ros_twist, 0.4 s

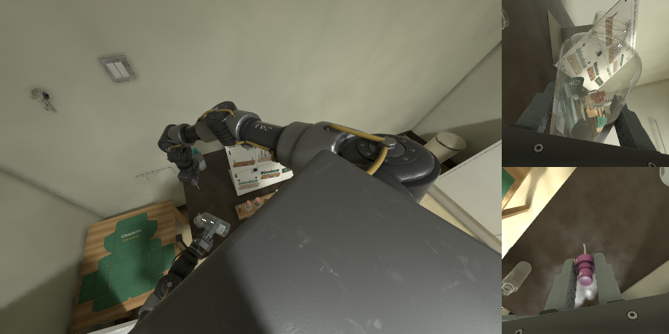R 599 -148 152, 0 0 -100, 56 -83 0, 21. L 380 -100 111, 30 -95 -12, -48 -26 84, 62. Base. Head -44 54. Camera 102 -51 864, 42 -41 -81, -70 -72 0

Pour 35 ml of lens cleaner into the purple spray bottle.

right_twist: {linear: {x: 0.000, y: 0.000, z: 0.000}, angular: {x: 0.00, y: 0.00, z: 0.00}}
right_gripper: {position: 0.012}
left_twist: {linear: {x: 0.014, y: 0.007, z: -0.027}, angular: {x: -0.34, y: 0.66, z: 0.00}}
left_gripper: {position: 0.056}
cmd_vel: {linear: {x: 0.000, y: 0.000}, angular: {z: 0.000}}
head: {pan: 0.00, tilt: 0.00}
